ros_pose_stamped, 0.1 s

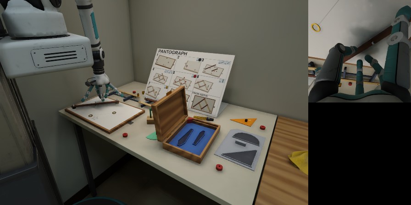R 302 372 844, 0 0 -100, 36 93 0, 30, tips 0 -23 147, 108 -35 133, 13 18 147, -13 19 146, -113 -37 129. Base. Camera 35 -615 1266, 48 76 -43, 84 -54 -2
pose: {position: {x: 0.3018, y: 0.3717, z: 0.8445}, orientation: {x: 0.183, y: 0.983, z: 0.000, w: 0.000}}
gripper: {position: 0.0295}
thumb: {thumb_x: 0.0000, thumb_y: -0.0230, thumb_z: 0.1467}
index: {index_x: 0.1081, index_y: -0.0351, index_z: 0.1335}
middle: {middle_x: 0.0134, middle_y: 0.0183, middle_z: 0.1468}
ring: {ring_x: -0.0130, ring_y: 0.0185, ring_z: 0.1461}
little: {little_x: -0.1126, little_y: -0.0367, little_z: 0.1294}
base: {forward: 0.0000, left: 0.0000, turn_left: 0.000}

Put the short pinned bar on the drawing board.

pose: {position: {x: 0.3352, y: 0.3529, z: 0.8627}, orientation: {x: 0.234, y: 0.972, z: 0.000, w: 0.000}}
gripper: {position: 0.0293}
thumb: {thumb_x: 0.0000, thumb_y: -0.0223, thumb_z: 0.1462}
index: {index_x: 0.1125, index_y: -0.0364, index_z: 0.1291}
middle: {middle_x: 0.0134, middle_y: 0.0182, middle_z: 0.1469}
ring: {ring_x: -0.0128, ring_y: 0.0181, ring_z: 0.1453}
little: {little_x: -0.1125, little_y: -0.0368, little_z: 0.1295}
